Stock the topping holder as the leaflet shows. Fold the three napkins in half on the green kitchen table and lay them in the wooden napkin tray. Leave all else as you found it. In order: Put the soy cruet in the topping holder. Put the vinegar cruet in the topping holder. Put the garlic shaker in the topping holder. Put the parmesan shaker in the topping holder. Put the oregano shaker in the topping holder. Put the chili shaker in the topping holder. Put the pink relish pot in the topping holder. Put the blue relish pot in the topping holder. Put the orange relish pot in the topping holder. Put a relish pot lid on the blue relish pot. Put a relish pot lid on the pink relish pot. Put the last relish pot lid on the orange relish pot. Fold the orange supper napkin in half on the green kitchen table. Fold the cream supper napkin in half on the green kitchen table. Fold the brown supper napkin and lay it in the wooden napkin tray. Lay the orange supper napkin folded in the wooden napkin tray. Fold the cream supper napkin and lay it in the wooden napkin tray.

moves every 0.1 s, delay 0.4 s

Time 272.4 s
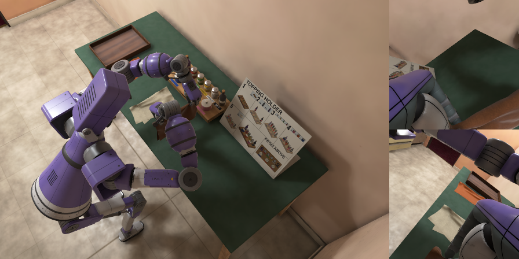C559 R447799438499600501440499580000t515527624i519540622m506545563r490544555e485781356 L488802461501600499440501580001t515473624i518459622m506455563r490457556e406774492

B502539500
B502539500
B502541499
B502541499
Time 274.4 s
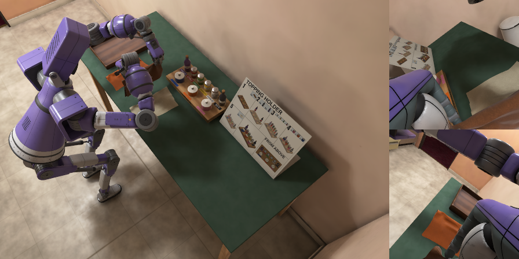C559 R399799510499600501440499580000t515527624i519540622m506545563r490544555e435781430 L439801533501600499440501580001t515473624i518459622m506455563r490457556e356774567

B502536499
B502536500
B501535500
B501533500
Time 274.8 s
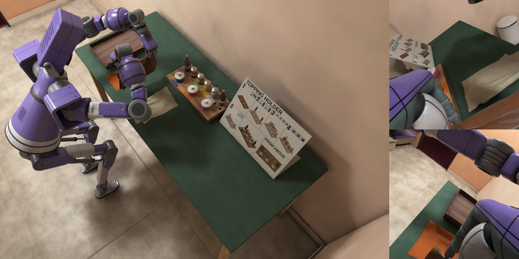C559 R391799522499600501440499580000t515527624i519540622m506545563r490544555e428781440 L432801545501600499440501580001t515473624i518459622m506455563r490457556e350774577

B502532499
B502530499
B502529500
B501528500
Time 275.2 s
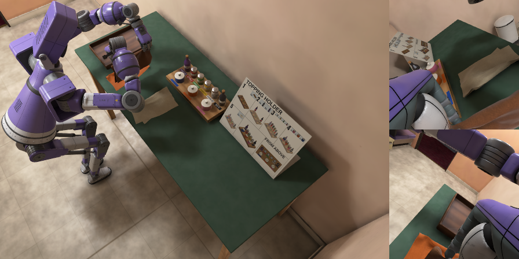C559 R381799536499600501440499580000t515527624i519540622m506545563r490544555e418781455 L422802559501600499440501580001t515473624i518459622m506455563r490457556e339774592

B501526500
B501525500
B501523500
B501522500
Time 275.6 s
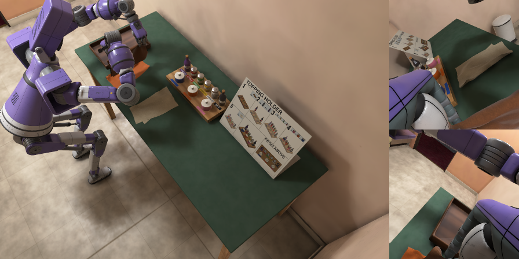C559 R376799545499600501440499580000t515527624i519540622m506545563r490544555e413781463 L416802568501600499440501580001t515473624i518459622m506455563r490457556e334774600

B501520499
B501518499
B501516500
B501515500
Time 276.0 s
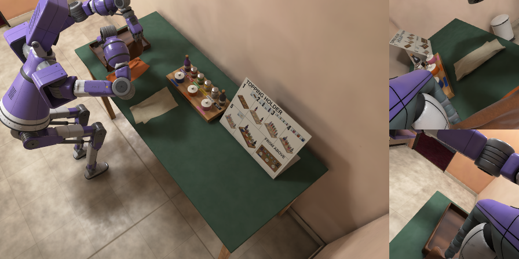C559 R369799554499600501440499580000t515527624i519540622m506545563r490544555e407781472 L410802577501600499440502580001t515473624i518459622m506455563r490457556e328774609

B501513500
B501511500
B500509500
B500507500
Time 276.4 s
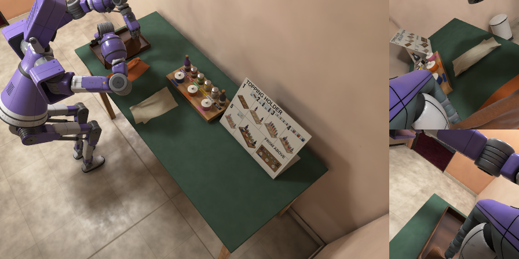C559 R365799560499600501440499580000t515527624i519540622m506545563r490544555e402781478 L406802584501600499440501580001t515473624i518459622m506455563r490457556e324774615

B500505500
hold
hold
hold
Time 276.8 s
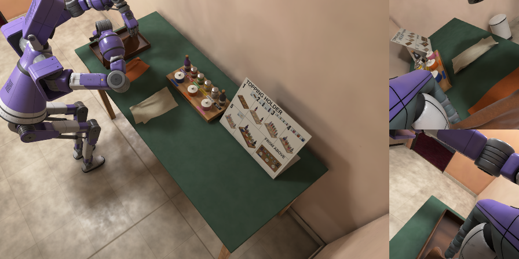C559 R363799565499600501440499580000t515527624i519540622m506545563r490544555e400781482 L403802588501600499440501580001t515473624i518459622m506455563r490457556e321774619

hold
hold
hold
hold
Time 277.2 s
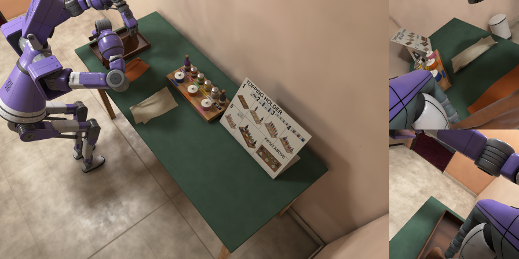C559 R362799566499600501440499580000t515527624i519540622m506545563r490544555e399781483 L403802589501600499440501580001t515473624i518459622m506455563r490457556e321774621

hold
hold
hold
hold
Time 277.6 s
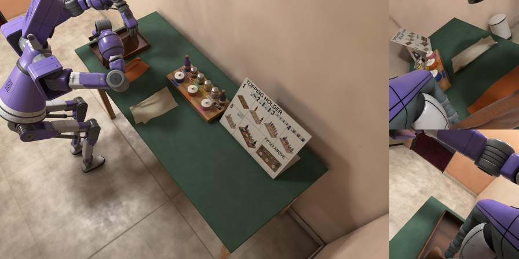C559 R362799566499600501440499580000t515527624i519540622m506545563r490544555e399781483 L403802589501600499440501580001t515473624i518459622m506455563r490457556e321774620

hold
hold
R505505506 L505507506
R510509512 L510513512499500500500
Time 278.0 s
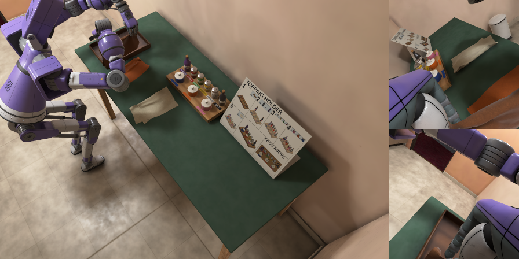C559 R362799566499600501440499580000t515527624i519540622m506545563r490544555e399781483 L403802589501600499440501580001t515473624i518459622m506455563r490457556e321774620

R511512516499500499500 L512517515
R509512515 L510516514499500499500
R507511514499500499500 L508515513499500498500
R505511513499500499500 L506514512498500498500
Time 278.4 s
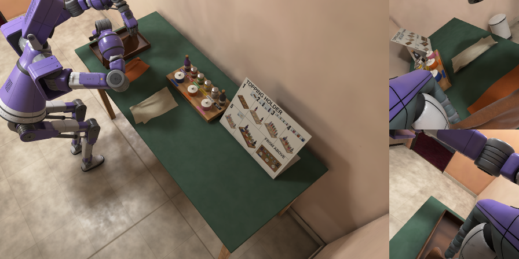C559 R363800567499600501441499580000t515527624i519540622m506545563r490544555e399783485 L404803590501600499440501580001t515473624i518459622m506455563r490457556e322776619

R503511513 L504513511
R501511512499500499500 L502513510498500499500
R498510512499500499500 L499513509498500498500
R495510512499500499500 L497512510498500498500
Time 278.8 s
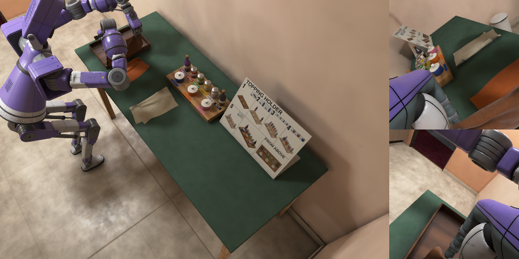C559 R367805573500600500440500580000t515527624i519540622m506545563r490544555e399784489 L408809595502600497440504580001t515473624i518459622m506455563r490457556e324778618

R492510513498500498500 L494512512498500498500
R490510514 L492511513497500497500
R489510516498500498500 L490511513496500497500
R488511517498500498500e497498519 L490511513496500497500
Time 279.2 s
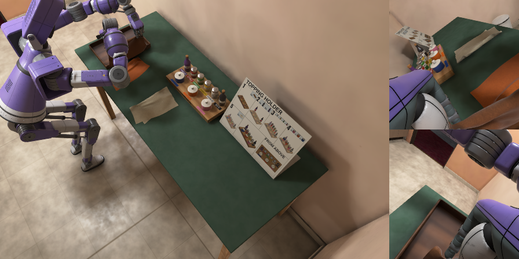C559 R367810578501600498440503580000t515527624i519540622m506545563r490544555e399786495 L408816600505600494441508580001t515473624i518459622m506455563r490457556e323783619

R488512517498501498500 L490510514496500498500
R488514516498500498500 L490510515496500498500
R487516517497500498500 L489510515496500497500
R487515517497500498500 L489510515496500497500e486509510
